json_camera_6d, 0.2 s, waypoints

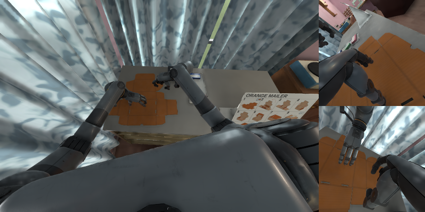R 15 -129 726, -7 46 89, -92 -37 12, 25, tips 17 18 108, 27 75 109, 6 44 76, -13 40 67. L -162 -12 790, 4 40 92, -100 3 3, 94, tips 17 9 123, 29 -101 125, 6 -102 125, -18 -102 121. Base. Head -14 62. Camera 1529, 0 -47 -88
{"right": {"position": [0.015, -0.129, 0.726], "rotation": [-0.381, 0.809, -0.448, -0.922, -0.368, 0.120], "gripper": 0.025, "thumb": [0.017, 0.018, 0.108], "index": [0.027, 0.075, 0.109], "middle": [0.006, 0.044, 0.076], "ring": [-0.013, 0.040, 0.067]}, "left": {"position": [-0.162, -0.012, 0.790], "rotation": [0.013, 0.917, -0.399, -0.999, 0.026, 0.028], "gripper": 0.094, "thumb": [0.017, 0.009, 0.123], "index": [0.029, -0.101, 0.125], "middle": [0.006, -0.102, 0.125], "ring": [-0.018, -0.102, 0.121]}, "base": [0.000, 0.000, 0.000], "head": [-0.246, 1.081]}

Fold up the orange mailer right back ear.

{"right": {"position": [0.019, -0.115, 0.764], "rotation": [-0.232, 0.853, -0.468, -0.969, -0.245, 0.033], "gripper": 0.025, "thumb": [0.017, 0.018, 0.108], "index": [0.027, 0.075, 0.109], "middle": [0.006, 0.045, 0.075], "ring": [-0.013, 0.040, 0.066]}, "left": {"position": [-0.162, -0.001, 0.809], "rotation": [0.012, 0.917, -0.399, -1.000, 0.022, 0.020], "gripper": 0.093, "thumb": [0.017, 0.009, 0.123], "index": [0.029, -0.102, 0.125], "middle": [0.006, -0.102, 0.125], "ring": [-0.018, -0.102, 0.121]}, "base": [0.000, 0.000, -0.001], "head": [-0.242, 1.080]}
